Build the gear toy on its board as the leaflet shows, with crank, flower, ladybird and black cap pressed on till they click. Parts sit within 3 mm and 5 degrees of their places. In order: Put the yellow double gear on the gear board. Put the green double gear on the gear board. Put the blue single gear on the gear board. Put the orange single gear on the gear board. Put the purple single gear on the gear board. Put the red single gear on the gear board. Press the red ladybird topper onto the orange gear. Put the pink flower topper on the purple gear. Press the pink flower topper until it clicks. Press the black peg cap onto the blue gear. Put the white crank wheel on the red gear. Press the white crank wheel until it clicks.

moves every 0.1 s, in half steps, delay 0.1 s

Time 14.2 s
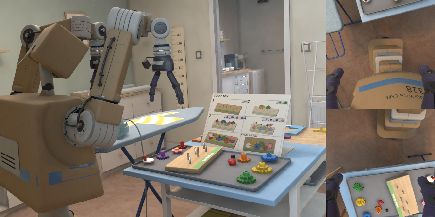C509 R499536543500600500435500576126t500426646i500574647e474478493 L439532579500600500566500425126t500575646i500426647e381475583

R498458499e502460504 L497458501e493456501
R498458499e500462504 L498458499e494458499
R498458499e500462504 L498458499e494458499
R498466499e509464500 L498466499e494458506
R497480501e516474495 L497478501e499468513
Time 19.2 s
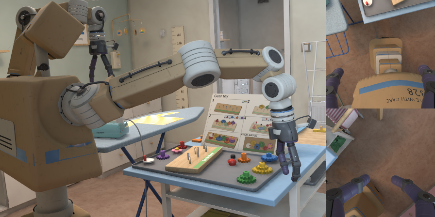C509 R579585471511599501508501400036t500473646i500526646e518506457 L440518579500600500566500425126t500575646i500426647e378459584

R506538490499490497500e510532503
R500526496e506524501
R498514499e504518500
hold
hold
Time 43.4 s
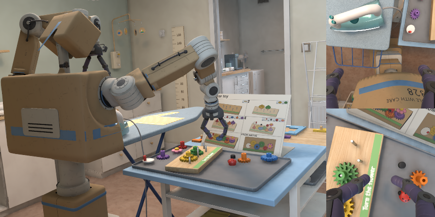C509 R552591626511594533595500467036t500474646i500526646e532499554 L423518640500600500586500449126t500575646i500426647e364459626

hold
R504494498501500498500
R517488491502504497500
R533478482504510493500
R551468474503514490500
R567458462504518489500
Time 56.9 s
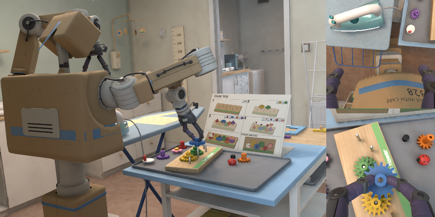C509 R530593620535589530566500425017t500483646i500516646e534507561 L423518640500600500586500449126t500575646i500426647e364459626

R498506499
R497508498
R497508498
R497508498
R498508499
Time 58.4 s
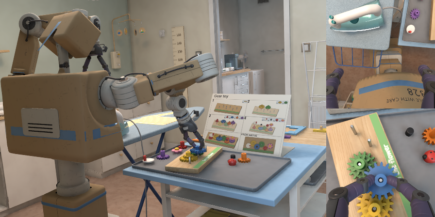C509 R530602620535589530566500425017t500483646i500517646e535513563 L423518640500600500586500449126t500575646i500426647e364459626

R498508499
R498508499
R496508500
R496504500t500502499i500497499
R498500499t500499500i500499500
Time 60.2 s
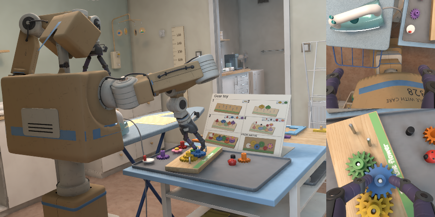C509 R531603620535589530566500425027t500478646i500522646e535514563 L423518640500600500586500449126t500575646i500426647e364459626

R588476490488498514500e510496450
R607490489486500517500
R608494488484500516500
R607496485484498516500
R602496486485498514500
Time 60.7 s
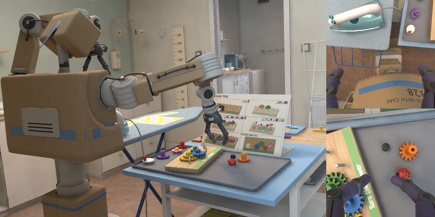C509 R556596617521596519566500425035t500474646i500526646e537512553 L423518640500600500586500449126t500575646i500426647e364458626

R596500488486498513500
R584504490489500512500
R560516492492500507500
R534526496495500502500
R515526497498500499500
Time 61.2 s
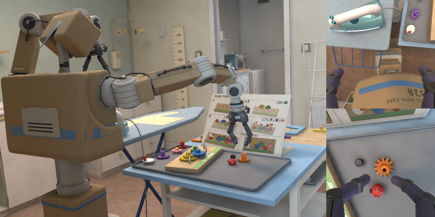C509 R578600615508599509567501426035t500474646i500526646e533516570 L423518641500600500586500449126t500575646i500426647e363458626

R504520498
hold
R497500498
hold
hold
R497514498
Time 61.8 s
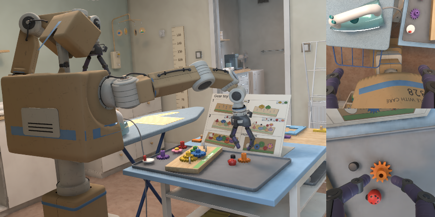C509 R580604615509599509567500426035t500474646i500526646e532521574 L423518640500600500586500449126t500575646i500426647e363458626

R495530497t500505500i500495500
R495536497t500511500i500489500
R497530498t500503500i500498500
R497516498t500503499i500494498
R495502497t500507498i500488496
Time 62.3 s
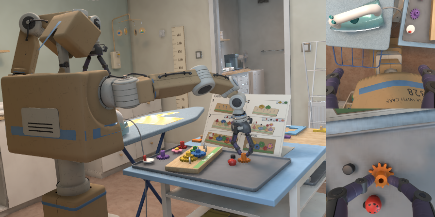C509 R580611614509599508567500426021t500481646i500519646e532525575 L423518640500600500586500449126t500575646i500426647e363458626

Rt500510497i500485495
Rt500507498i500490497
Rt500506498
Rt500507498i500491498
Ri500490497
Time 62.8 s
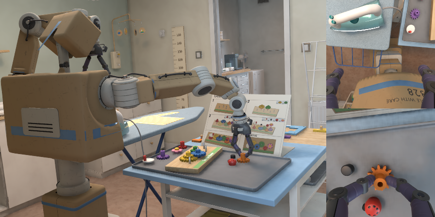C509 R580612614509599509567500426015t500483645i500515645e532526574 L423518640500600500586500449126t500575646i500426647e363458626

R495496497
Rt500508497i500488496
hold
hold
R491468500t500509497
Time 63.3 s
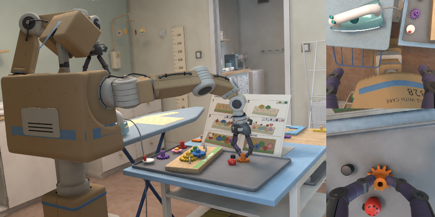C509 R580612614509599509567500426014t500484645i500515646e532525574 L423518640500600500586500449126t500575646i500426647e363458626

R483442506
R463430520500498500500
R444432535
R428448546500496500500
R418470552
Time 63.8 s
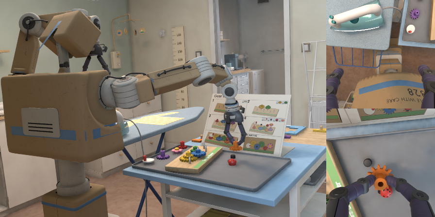C509 R571598620509599509568500427014t500484645i500515646e532516572 L423518640500600500586500449126t500575646i500426647e363458626

R416486556499496502500i500487495
R419494553499496502500
R427498548
R436498540500498500500
R448498530500496500500
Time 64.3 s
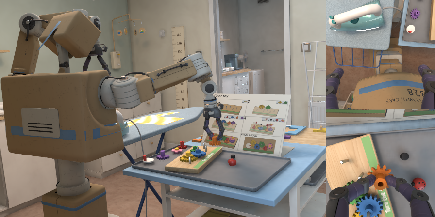C509 R551596635509599508570500429014t500484645i500515646e528513578 L423518640500600500586500449126t500575646i500426647e364458626

R458500525
R471502518
R481504510
R489502503
hold
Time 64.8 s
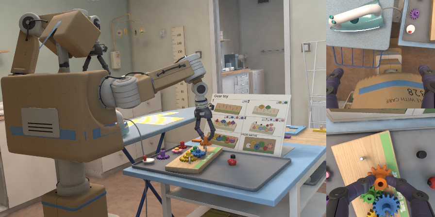C509 R543597640509599508571500430014t500484645i500515646e525513583 L423518640500600500586500449126t500575646i500426647e364458626

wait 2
R497498501
R497500501
R496504500
R497506498
R497506498
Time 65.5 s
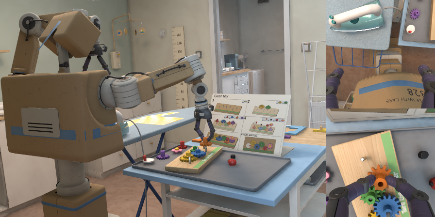C509 R543598640509599509571500430014t500484645i500515646e525514584 L423518640500600500586500449126t500575646i500426647e364458626

R497506498
R497508498
R498508499500498500500
R498508499
R496508500
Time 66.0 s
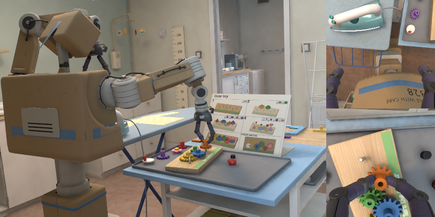C509 R543601640509599509572500430014t500484645i500515646e525516584 L423518640500600500586500449126t500575646i500426647e364458626

R497508498
R497508498
R497508498
R497508498
R497506498
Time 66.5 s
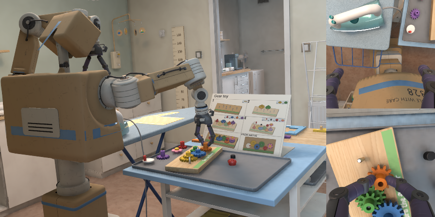C509 R543604640508599509572500431014t500484645i500515646e525517584 L423518640500600500586500449126t500575646i500426647e363458626

R498504499t500505498i500493497
Rt500501500i500499500
R497498498t500498500i500502500
Rt500496500i500504500
Rt500496500i500504500
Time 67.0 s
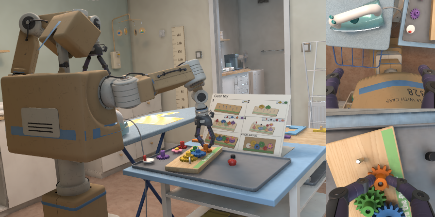C509 R543606640508599509572500431017t500483646i500516646e525518584 L423518640500600500586500449126t500575646i500426647e363458626

Rt500497500
Rt500498500i500503500
Rt500498500
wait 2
Ri500501500
Ri500501501
hold
R493484501t500496500i500504500
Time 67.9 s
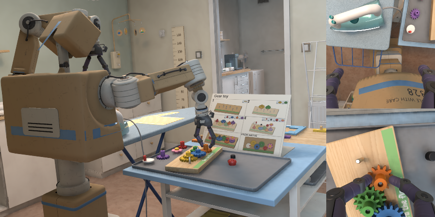C509 R543606640508599509572500431027t500477646i500522646e525518584 L423518640500600500586500449126t500575646i500426647e364458626

R483460502500498500500
R459452504500494500500i500503500
R423470510500488500500
R398488514500484500500
R392494517500482500500e479492525
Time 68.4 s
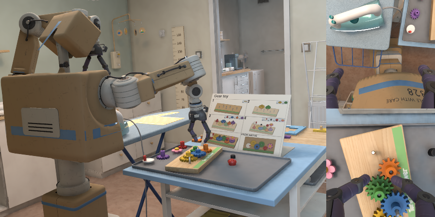C509 R534599642508599510575500434035t500474646i500526647e525514584 L423518640500600500586500449126t500575646i500426647e363458626

R392496517499482502500e473492531
R389496518499482502500e466488536
R397498515499484502500e460484537
R408498512500486500500e461490536
R425502510500488500500e467496530
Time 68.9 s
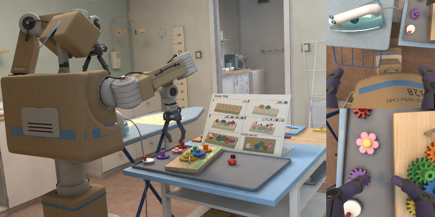C509 R505599647507599510585500448036t500474646i500526647e517510592 L423518640500600500586500449126t500575646i500426647e364458626

R441512506499490502500e474508526
R461518503
R478520502502498501500
R491514500
R497506498
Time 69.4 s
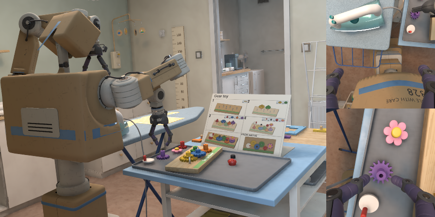C509 R491602649506599511589500454036t500474646i500526647e511512598 L423518641500600500586500449126t500575646i500426647e364458626

R498500499
hold
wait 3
R501498498
hold
hold
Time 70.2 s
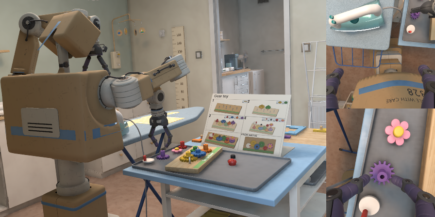C509 R491604649505599511589500454036t500474646i500526647e511513598 L423518640500600500586500449126t500575646i500426647e364458626

hold
R499514493
R500530488t500505500i500494500
R498536492t500511500i500488500
R498532496t500508500i500492500
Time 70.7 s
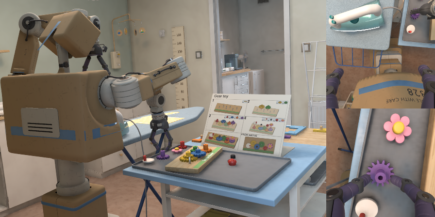C509 R491608647505599511589500454030t500476646i500523647e512515598 L423518640500600500586500449126t500575646i500426647e364458626

R499518497t500503499i500494498
Rt500506498i500489496
Rt500510497i500485495
Ri500487496
R498492499t500509497
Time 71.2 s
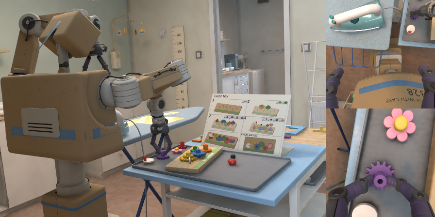C509 R491612647505599511589500454016t500483645i500515646e512518598 L423518640500600500586500449126t500575646i500426647e364458626

R504468500i500487495
R515442502500502500500
R544430504498506499500
R570434505498512499500
R592452508500514500500
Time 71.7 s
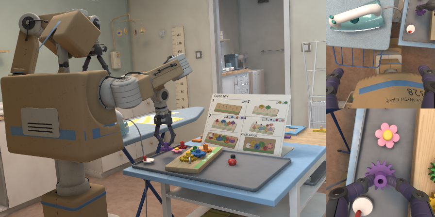C509 R496602648506599511588500452015t500483645i500515646e513512596 L423518640500600500586500449126t500575646i500426647e364458626

R599474508500516500500
R603486508500516500500
R601494509500516500500
R592498508501516498500
R578498508499512497500
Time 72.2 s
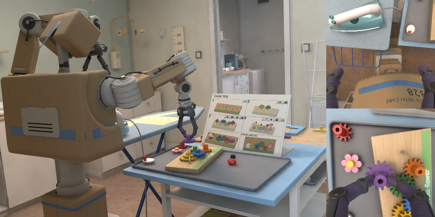C509 R524596651506599510580501440015t500483645i500515646e517510592 L423518640500600500586500449126t500575646i500426647e364458626

R563500506499510497500
R550502505501508498500
R532502504501506498500
R520502502
hold
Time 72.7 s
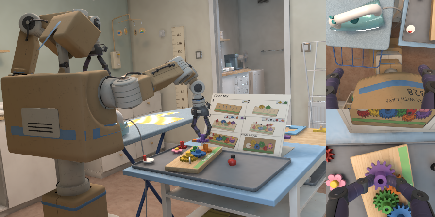C509 R541597653507599509574501433015t500483645i500515646e513515597 L423518640500600500586500449126t500575646i500426647e364458626

R499498497
R497496498502500497500
hold
hold
hold
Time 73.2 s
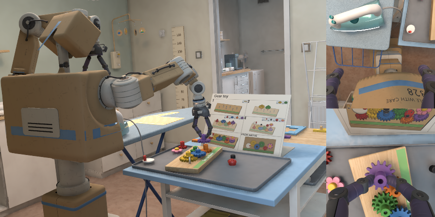C509 R542597653509599509574500433015t500483645i500515646e513515597 L423518640500600500586500449126t500575646i500426647e364458626

R496498495499502502500
hold
R497496498500500500500
R497496498
hold
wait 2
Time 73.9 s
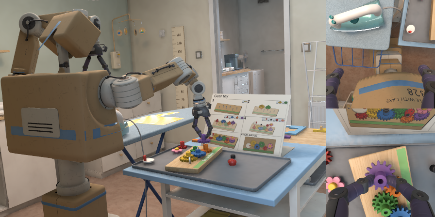C509 R542597653508599509573500432015t500483645i500515646e513516598 L423518640500600500586500449126t500575646i500426647e364458626

R496496495
hold
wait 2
R495498497
R494500494
R494502494
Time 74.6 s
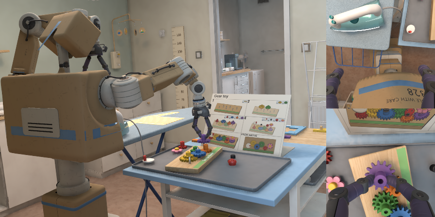C509 R541597653508599509573500432015t500483645i500515646e513516597 L423518640500600500586500449126t500575646i500426647e364458626

R496506495500498500500
R495508497
R497508498500498500500
R497508498
R498508496500498500500
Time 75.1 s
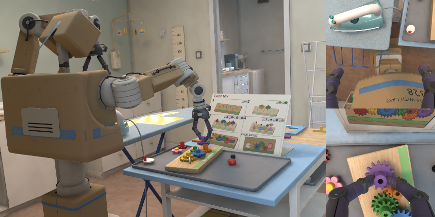C509 R541600653508599509574500433015t500483645i500515646e514517597 L423518640500600500586500449126t500575646i500426647e364458626

R496508495501496498500
R495508497
R497506498
R497506498
R497508498
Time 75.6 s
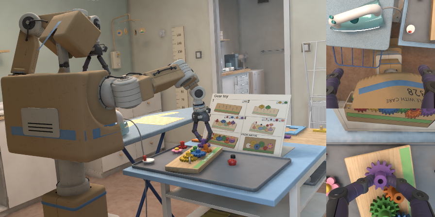C509 R541603652508599509576500434015t500483645i500515646e514518596 L423518640500600500586500449126t500575646i500426647e364458626

R498508496
R498508496
R498508496t500507497i500490496
Rt500503499i500496499
Rt500499500i500501500
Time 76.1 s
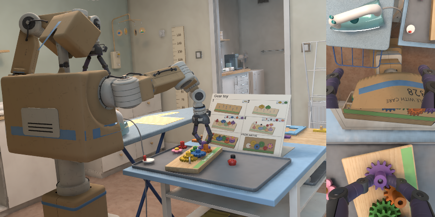C509 R541606652508599509576500435015t500483645i500515646e514520597 L423518640500600500586500449126t500575646i500426647e364458626

Rt500497500i500503500
Rt500495500i500505500
R497498498
Rt500498500
Ri500502500
hold
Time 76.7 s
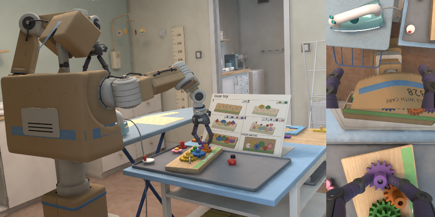C509 R541606652508599509576500434027t500478646i500521646e514520597 L423518640500600500586500449126t500575646i500426647e364458626

Rt500499500
Ri500501500
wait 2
R495468497
R492444502500498500500t500497500i500504500
R473450528505490496500
R451466558509480492500
R440482574512476491500
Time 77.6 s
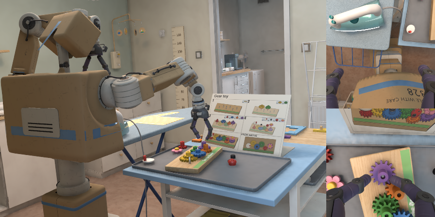C509 R540599654508599510576500436032t500475646i500524646e513516597 L423518640500600500586500449126t500575646i500426647e364458626

R438492577514474492500
R439498576514474492500
R443498573516474493500
R448504563516478493500
R458510550512482495500
